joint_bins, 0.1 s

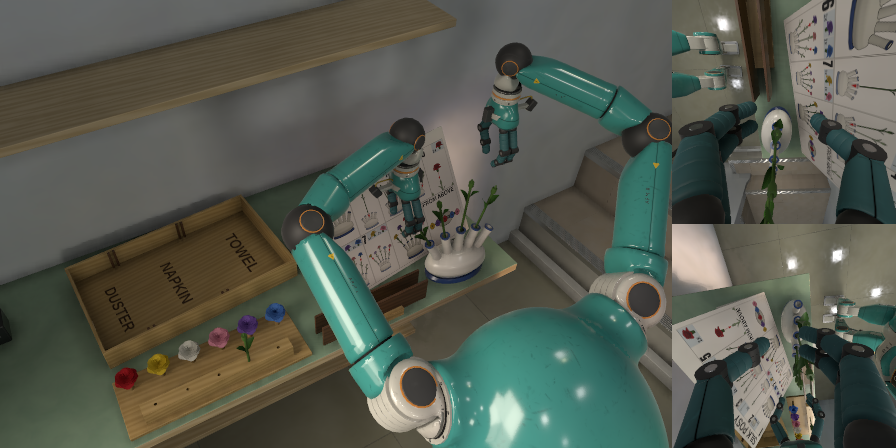R joints 154 70 -101 80 -58 104 42, 522 -235 324, 0 1 -100, -100 1 0, 32, tips 0 -25 146, 12 24 147, -12 24 147. L joints 138 44 -81 83 -66 94 70, 505 5 227, 0 -3 -100, 100 0 0, 59, tips 0 39 146, 12 -38 147, -12 -38 147. Torso joints 376. Base. Camera -321 531 1159, 66 -29 -70, -41 -91 -1

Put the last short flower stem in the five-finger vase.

128 128 128 128 128 128 128 64 128 128 128 128 128 128 128 128 128 128 128 128 128 128 128 128 121 128 128 128 128 128 128 128 128 128 128 128 128 128
